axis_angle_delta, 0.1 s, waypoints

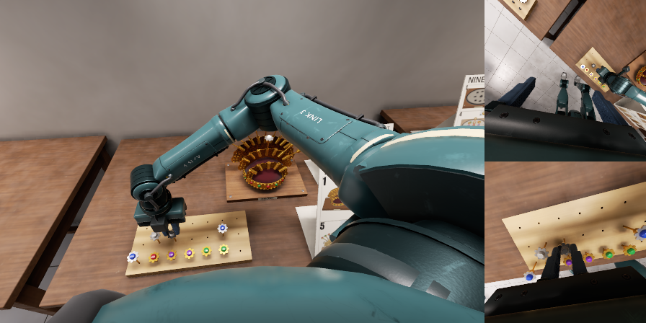R 423 -37 94, -2 2 -100, -48 -88 -1, 21. L 450 201 484, 0 0 -100, 0 -100 0, 110. Base. Head -36 46. Camera 95 -47 638, 57 -41 -72, -58 -81 0

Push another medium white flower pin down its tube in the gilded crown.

right position: 0.0 0.0 -0.7; rotation: -0.05 -0.99 0.11 0.6
left position: 0.0 0.0 0.0
base: 0.0 0.0 0.0
head: 0.1 -0.1
